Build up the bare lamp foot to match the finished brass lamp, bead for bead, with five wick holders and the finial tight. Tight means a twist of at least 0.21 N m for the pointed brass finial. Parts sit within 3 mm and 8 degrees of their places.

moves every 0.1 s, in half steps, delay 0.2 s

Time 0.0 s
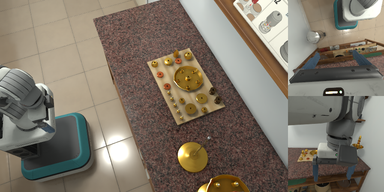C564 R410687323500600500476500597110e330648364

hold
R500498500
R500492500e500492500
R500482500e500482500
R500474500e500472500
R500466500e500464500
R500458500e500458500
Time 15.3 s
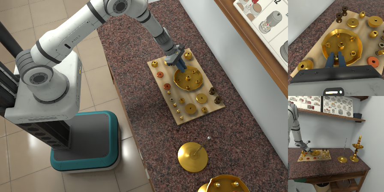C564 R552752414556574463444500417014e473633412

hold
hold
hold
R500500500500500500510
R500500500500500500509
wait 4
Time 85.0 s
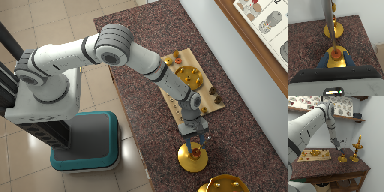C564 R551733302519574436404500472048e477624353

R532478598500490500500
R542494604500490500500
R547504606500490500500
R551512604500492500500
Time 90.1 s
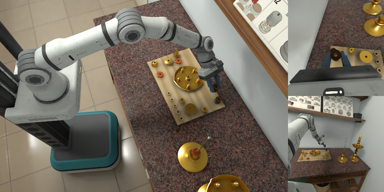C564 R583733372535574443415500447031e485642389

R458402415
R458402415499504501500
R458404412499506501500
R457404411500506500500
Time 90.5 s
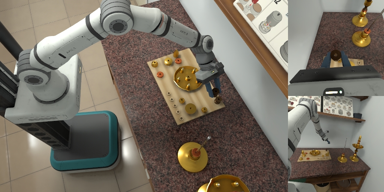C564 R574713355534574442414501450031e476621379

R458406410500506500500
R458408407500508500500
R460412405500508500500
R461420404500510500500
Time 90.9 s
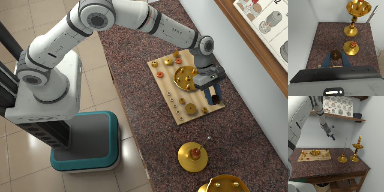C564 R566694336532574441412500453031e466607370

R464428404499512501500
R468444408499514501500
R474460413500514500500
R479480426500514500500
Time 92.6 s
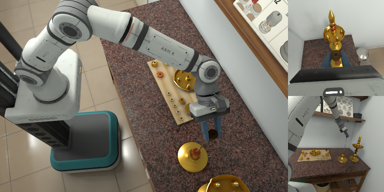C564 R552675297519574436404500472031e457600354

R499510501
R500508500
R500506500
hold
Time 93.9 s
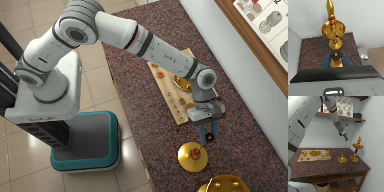C564 R552688297519574436404500472031e461603354

R497598500
R497598500
R499596501
R499594501
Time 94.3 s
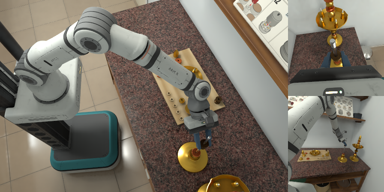C564 R552708297518574436404500472031e468611352

R499588501
R499572501
R497554500
R497530500
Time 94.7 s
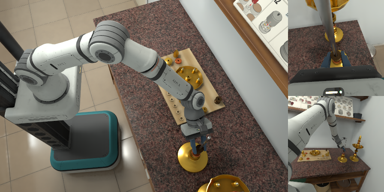C564 R552727297519574436404500472031e475621350

R499514501
hold
hold
R500498500500500500500
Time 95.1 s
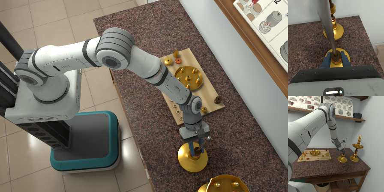C564 R552735297519574436404500472031e478626350

hold
hold
hold
R500500500500500500511
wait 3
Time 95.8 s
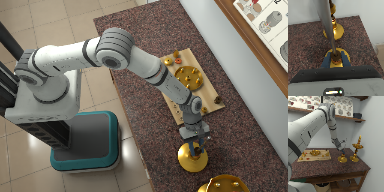C564 R552735297519574436404500472031e478626350

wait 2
R499496501
R496492507
R494484516
R491474530
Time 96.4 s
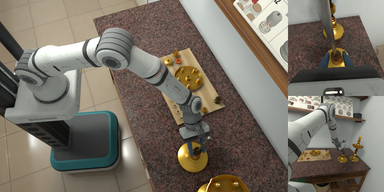C564 R552735297519574436404500472042e478626350

R488466546
R486462568
R482468590500498500500
R480480610
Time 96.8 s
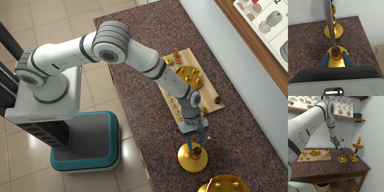C564 R551730303519574436404500472042e475621353

R478490624500496500500
R477496634501496501500
R479500638501494501518
R479502638500494500500
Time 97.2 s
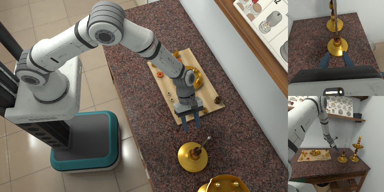C564 R547726324521574436405500470042e472615365

R479504638500494500500
R479504638500494500500
R478506635501494501500
R480508637501492501500
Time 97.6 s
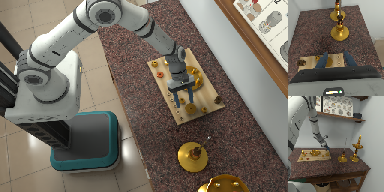C564 R542726353523574437406500466059e469612381

R480512637500490500500
R480514637500490500500
R480518637500490500500
R481524635500488500500
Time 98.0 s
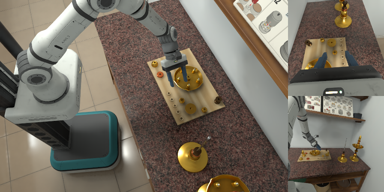C564 R539727378526574438408500461060e466614397

R482530631501484501500
R485536619501480501500
R488542604500478500500
R492548582500478500500
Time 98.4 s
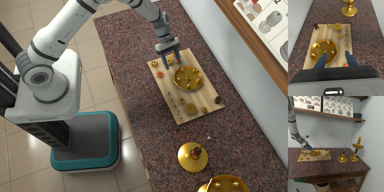C564 R534732409532574441412500452060e463619413

R495548558501480501500
R498542534503482500500
R501534517501488499500
R499524507500494500500
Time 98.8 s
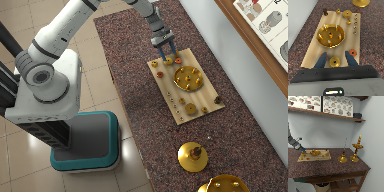C564 R532742427540574446420499440060e462627423

R500512503
hold
hold
hold
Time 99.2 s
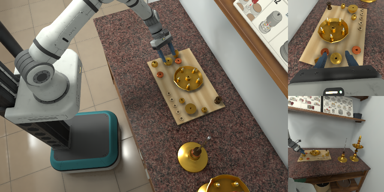C564 R532747430543574449423500436060e462630425

R500504500
R501512501
R501524501
R501534501
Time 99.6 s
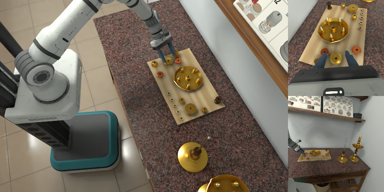C564 R532747429543574449423500436060e462631425

R501538501
R501536501
R500524500
R500514500
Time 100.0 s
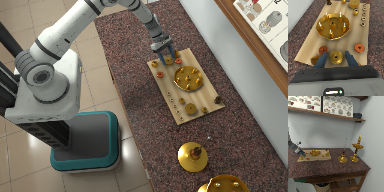C564 R533754430543574449423500436060e464636426

R500504500
hold
R500500500500500500474
hold
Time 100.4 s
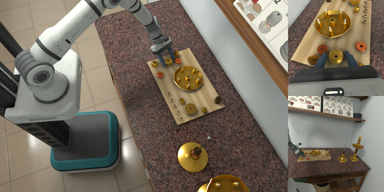C564 R533757430543574449423500436060e465638427

hold
hold
hold
hold
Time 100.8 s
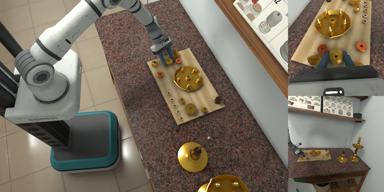C564 R533757430543574449423500436046e465639427

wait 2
R500490500
R500480500
R500460497
R498444493
R501426479
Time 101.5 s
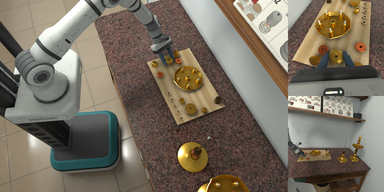C564 R533755430543574449423500436046e465637427

R503418459
R506412432500502500500
R509410410500504500500
R513410398500506500500
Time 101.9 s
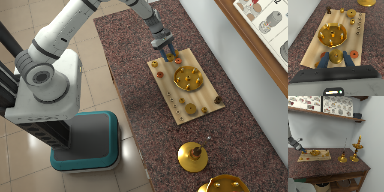C564 R533740424543574449423500436046e462626422

R511410391
R511412388499504499500
R511412388499506499500
R513414386500506500500
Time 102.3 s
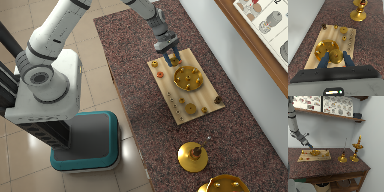C564 R536722403541575448422500438046e459610407

R514416388500506500500
R514416385500506500500
R514418385497508500500
R515420383497508500500
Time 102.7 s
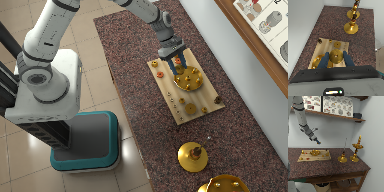C564 R538705379540575447419501441046e453598391

R517424382500508500500
R518424380500508500500
R518426378499508499500
R519432376499510499500
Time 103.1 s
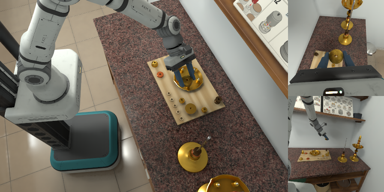C564 R542689355536575445416500445046e447591378

R521438375499512499500
R523448375500514500500
R524456377500516500500
R524470386499516499500
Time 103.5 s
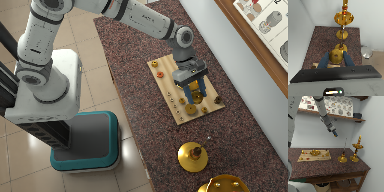C564 R546676329532575442412500452046e445589368

R520482396499518499500
R518498413499518499500
R514508432500518500500
R510516454497514500500
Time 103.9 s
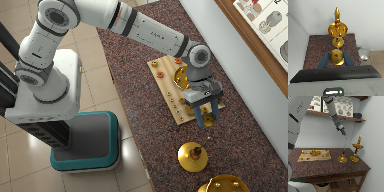C564 R550670306525575438407500463046e450593359

R505516472497510500500
R501514487499506499500
R500510494
hold
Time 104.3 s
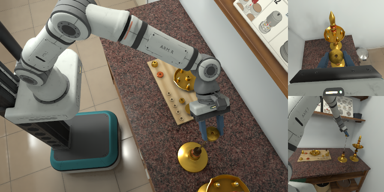C564 R552674297519574436404500472046e456599355

hold
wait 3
R500502503
R500506503
R500510503
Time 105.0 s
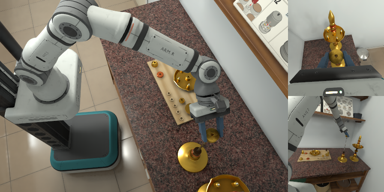C564 R552675297519574436404500472046e457600354

R499510501
R499508501
R500506500
R500504500
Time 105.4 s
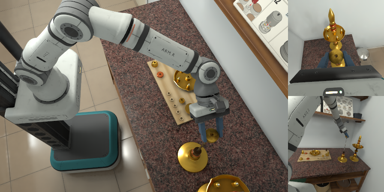C564 R552677297519574436404500472046e457600354

hold
hold
hold
R499512501
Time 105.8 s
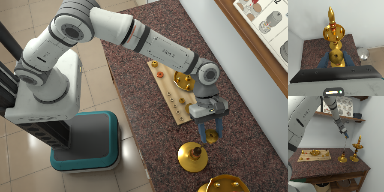C564 R552678297519574436404500472046e458600354

R499528501
R500554500
R500574500
R499592501
R499598501
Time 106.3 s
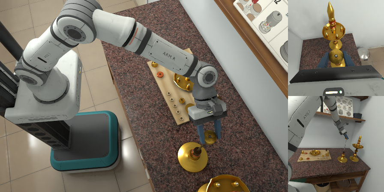C564 R552684297519574436404500472046e459602354

R499600501
R497600500
R499596501
R497592500
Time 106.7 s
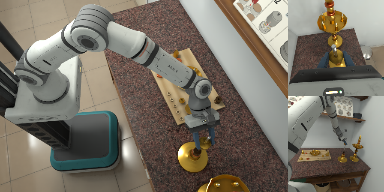C564 R552704297519574436404500472046e466609352

R499576501
R497558500
R499532501
R499514501
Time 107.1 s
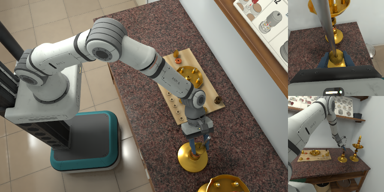C564 R552723297519574436404500472046e473619351

R499502501
hold
hold
R499498501501500501511
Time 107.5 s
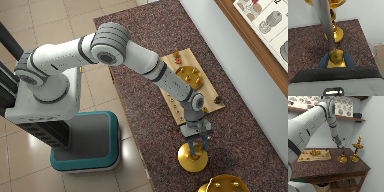C564 R552728297519574436404500472046e475622350

hold
R499498501500500500500
hold
hold
hold
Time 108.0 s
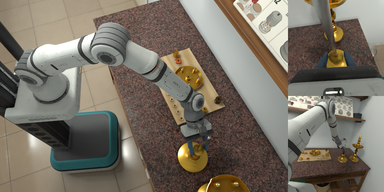C564 R552728297519575436404500472056e475622350

R499496501
R496490507
R495480517
R493470529
R496462543500498500500
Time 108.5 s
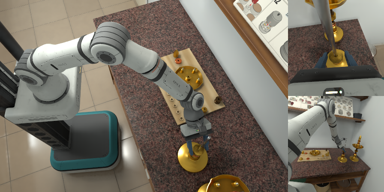C564 R552727298519574436404500472057e475621351

R502458557500496500500
R513464572500492500490
R527476582500490500500
R542496590500488500500
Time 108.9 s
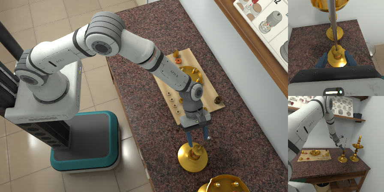C564 R551721304519574436404500471057e472615356

R553510593500486500500
R559522593500488500500
R560528591500488500500
R562534590500488500500
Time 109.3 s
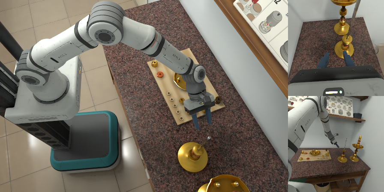C564 R558717321524574438407500464047e473616365

R564536587500488500500
R564540584500488500500
R565544582500488500500
R563548580501488499500
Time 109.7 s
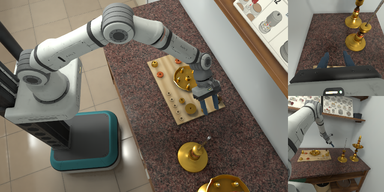C564 R572724342530574440410500455047e480627374

R560550574501486499500
R551552563501486499500
R543554551500486500500
R531550534500490500500
